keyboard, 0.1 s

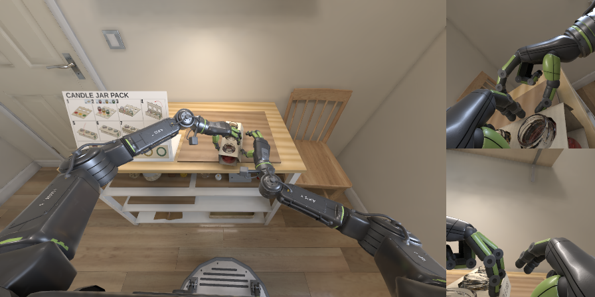R 99 443 465, -40 47 79, 35 -71 61, 60, tips 15 10 124, 24 85 125, 6 85 125, -10 40 66, -21 39 60. L 25 455 466, 35 93 8, -92 36 -17, 77, tips 13 1 124, 24 -88 126, 6 -93 125, -10 -40 61, -21 -39 54. Base. Head 2 46. Camera 532, 0 72 70, 100 0 0

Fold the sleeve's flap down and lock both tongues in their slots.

R> r1 z2 L> a1 l1 x8 ring 0 1 1
